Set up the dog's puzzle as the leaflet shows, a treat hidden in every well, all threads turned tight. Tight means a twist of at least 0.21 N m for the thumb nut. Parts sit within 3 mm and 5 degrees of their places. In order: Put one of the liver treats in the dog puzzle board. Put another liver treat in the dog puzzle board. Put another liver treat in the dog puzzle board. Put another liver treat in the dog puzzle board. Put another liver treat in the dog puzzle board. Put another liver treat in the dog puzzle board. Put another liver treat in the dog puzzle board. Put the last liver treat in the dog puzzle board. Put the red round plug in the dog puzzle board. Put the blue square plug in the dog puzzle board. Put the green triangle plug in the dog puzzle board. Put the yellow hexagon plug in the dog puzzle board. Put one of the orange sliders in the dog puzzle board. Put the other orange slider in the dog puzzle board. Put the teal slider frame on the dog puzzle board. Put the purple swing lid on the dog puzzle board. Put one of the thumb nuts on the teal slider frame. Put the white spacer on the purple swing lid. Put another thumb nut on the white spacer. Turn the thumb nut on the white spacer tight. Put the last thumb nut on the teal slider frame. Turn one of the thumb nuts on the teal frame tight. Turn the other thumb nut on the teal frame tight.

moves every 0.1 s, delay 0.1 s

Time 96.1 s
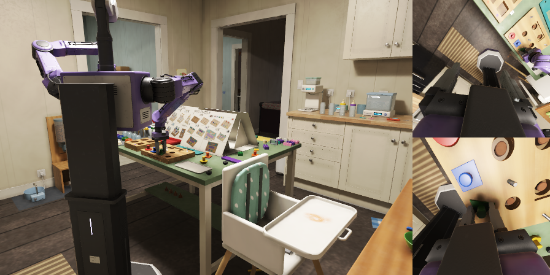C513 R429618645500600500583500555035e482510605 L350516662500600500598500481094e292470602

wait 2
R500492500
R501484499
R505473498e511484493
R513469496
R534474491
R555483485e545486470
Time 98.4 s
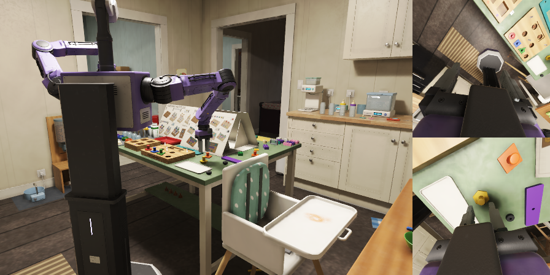C513 R496611626500600500583500555035e521507562 L350516662500600500598500481094e292470602

hold
hold
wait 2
R499507501
R498515501e498507508
R498526501
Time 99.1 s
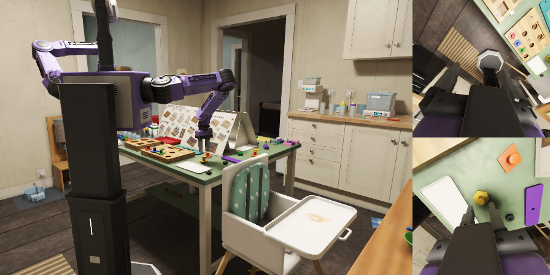C513 R496611626500600500583500555035e521507563 L350516662500600500598500481094e292470602

R499532501
R500530501
R500523500
R500513500
R500506500
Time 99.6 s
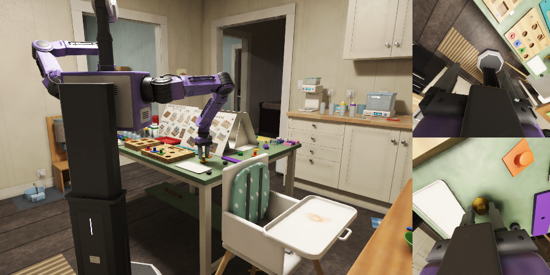C513 R496622626500600500583501555035e519511569 L350516662500600500598500481094e292470602

hold
hold
hold
R500500500500500500465
hold
hold
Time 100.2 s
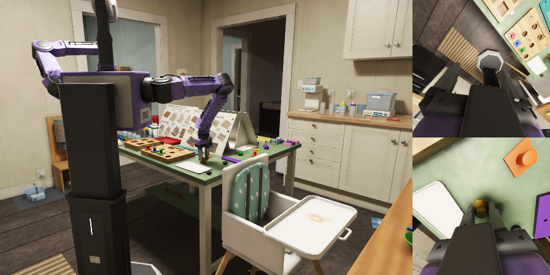C513 R496624626500600500583500555026e519512570 L350516662500600500598500481094e292470602

hold
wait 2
R500490500
R498479500
R492459500e506486483
R482445501e505481482
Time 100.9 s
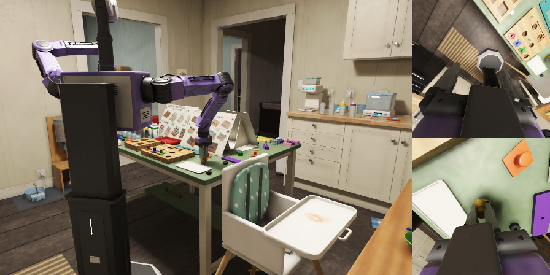C513 R495620627500600500583500555019e519511568 L350516662500600500598500481094e292470602

R461448504e499479496
R441462506e487479521
R424480507499499500500e477481541
R417491509e469485551
R414498508500499500500e462489555
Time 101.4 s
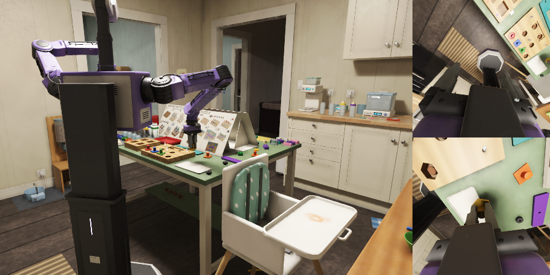C513 R476604629500600500583500556019e517503570 L350516662500600500598500481094e292470602

R414501507e456493555
R424510506e456501550
R438519505
R460524503
R479523502
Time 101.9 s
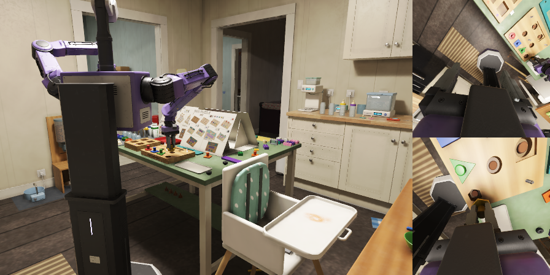C513 R445607631501600500583499556019e500500592 L350516662500600500598500481094e292470602

R493516501
R499508500
hold
hold
hold
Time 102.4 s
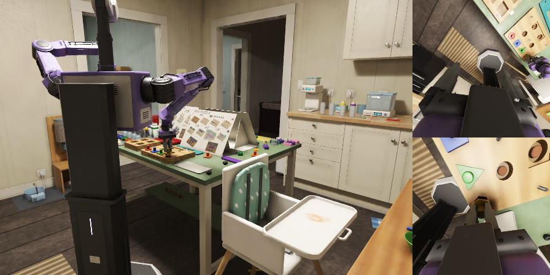C513 R442612632500600500583500556019e496504596 L350516662500600500598500481094e292470602

hold
hold
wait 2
R500502500
R500504500
R500506500
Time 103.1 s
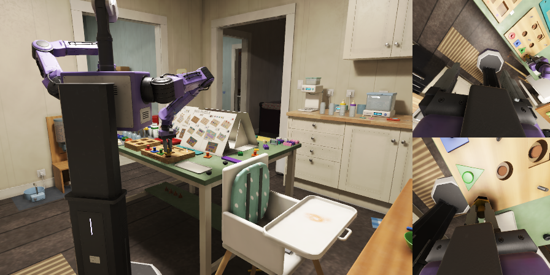C513 R442612632500600500583500556019e496504596 L350516662500600500598500481094e292470602

R500507501
R500507500
R500506500
R500506500
R500506500
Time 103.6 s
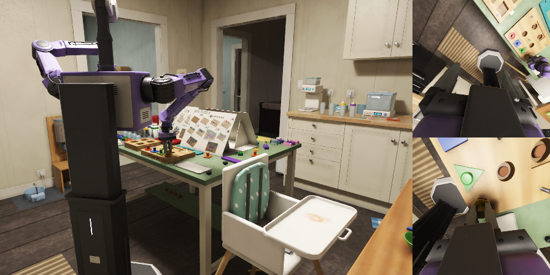C513 R442615632500600500583500556019e495505597 L350516662500600500598500481094e292470602

R500506500500499500500
R500505500
R500504500
hold
hold
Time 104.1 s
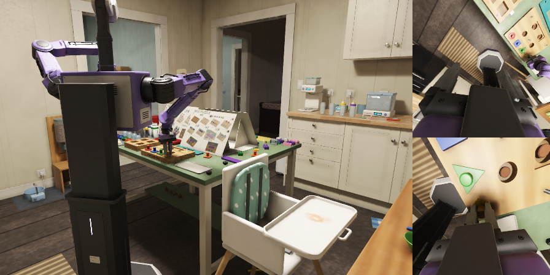C513 R442617632500600500582500557019e495507598 L350516662500600500598500481094e292470602

hold
R500500500500500500516
hold
hold
hold
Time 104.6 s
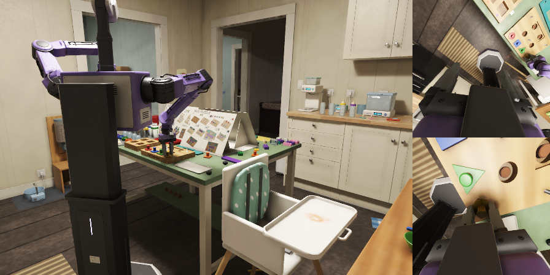C513 R442618632500600500582500557035e494507598 L350516662500600500598500481094e292470602

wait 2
R500492500e505497496
R501484500e507494494
R504474501
R510470503
R529475511
R549483519e526496476
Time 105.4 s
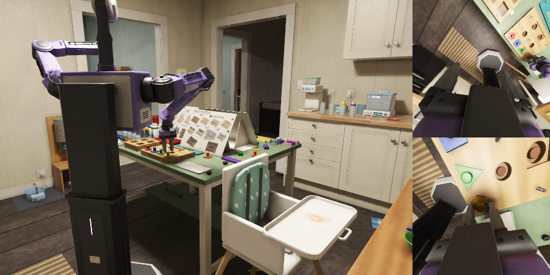C513 R443611632500600500582500557035e497503595 L350516662500600500598500481094e292470602

R565493525e529506474
R573499527e528510474
R576503528e523511477
R577503528e518513482
R576503528e513514487
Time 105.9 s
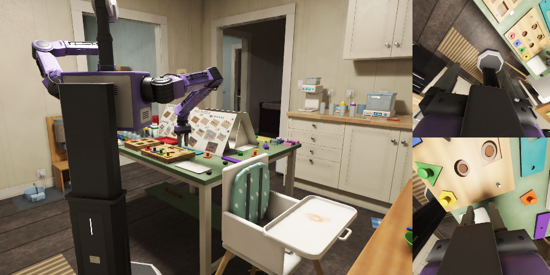C513 R467607642500600500582500557035e508504586 L350516662500600500598500481094e292470602

R574504528e509515491
R566506525
R557510521
R539512514
R523513509
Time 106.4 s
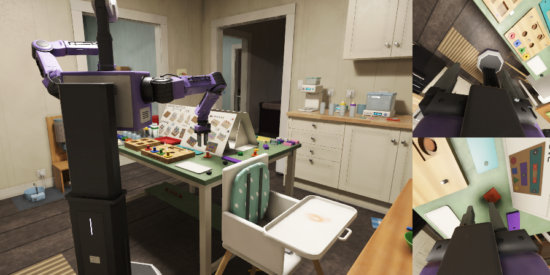C513 R496609652500600500582501557035e511511582 L350516662500600500598500481094e292470602

R509510504
hold
hold
hold
R500500500
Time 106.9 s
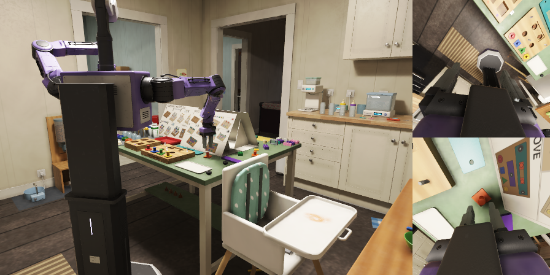C513 R502613655500600500582500557035e510514584 L350516662500600500598500481094e292470602

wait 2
R500507500
R500515501
R501526501
R501532501
R500530500
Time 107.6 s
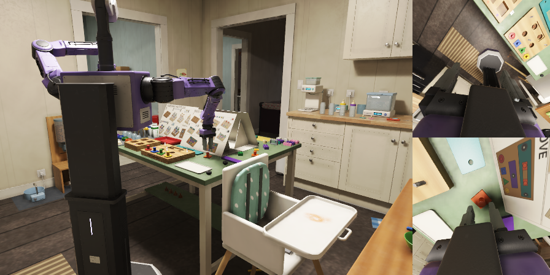C513 R502617655500600500582500557035e509516585 L350516662500600500598500481094e292470602

R500523500
R500513500e498511502
hold
hold
hold
